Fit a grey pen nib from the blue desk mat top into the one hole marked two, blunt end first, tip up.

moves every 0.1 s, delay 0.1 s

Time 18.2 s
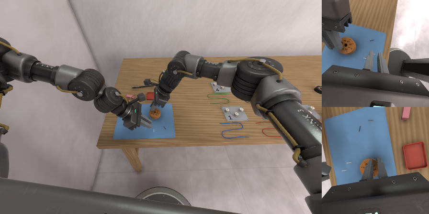C550 R486631357456590497495500600014e565555323 L487622326561579504506500400012e388541324

R505477500 L497482499
R514466500 L491474499
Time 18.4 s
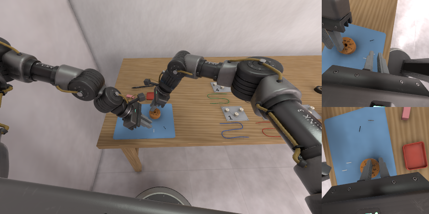C550 R486630357456590497494501600028e565554323 L487622326561579504506500400016e388540323

R521465500e523474500 L486473499
R522470501 L485477499
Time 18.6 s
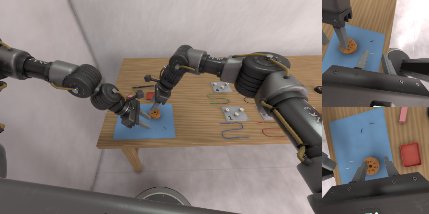C550 R489622357456590497495500600050e570548323 L485615326561579504506500400050e384535320

R517479501 L488484499
R509489500 L493492500
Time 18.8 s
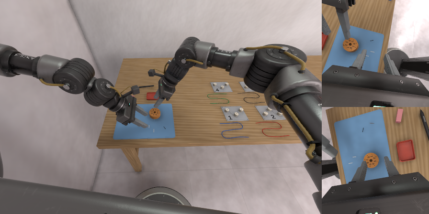C550 R492617358456590498495500600050e572546323 L483612326561579504506501400050e382534319

hold
hold
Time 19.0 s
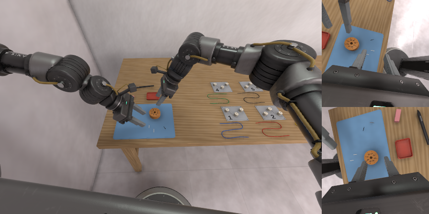C550 R495615358456590497495500600050e574544322 L481610326561579504506500400050e381532317

R500500500
hold
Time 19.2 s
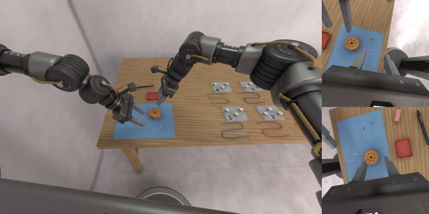C550 R495615357456590497495500600050e574544322 L481610326561579504506500400050e380532317

hold
hold
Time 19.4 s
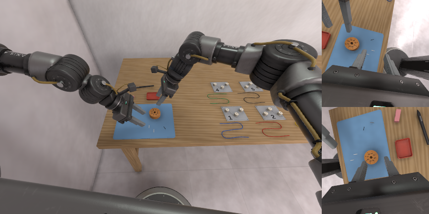C550 R495615357456590497495500600050e574544322 L481610326561579504506500400050e380532317

hold
hold
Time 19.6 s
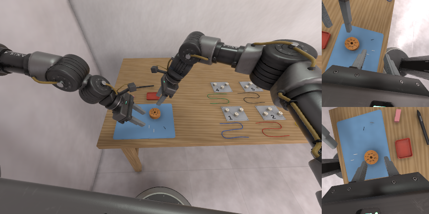C550 R495615357456590497495500600050e574544322 L481610326561579504506500400050e381532317

hold
hold
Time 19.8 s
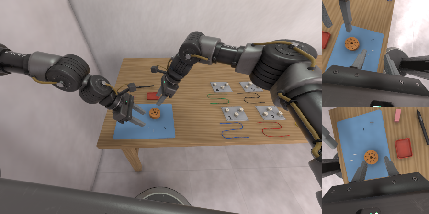C550 R495615357456590497495500600050e574544322 L481610326561579504506500400050e381532317

done
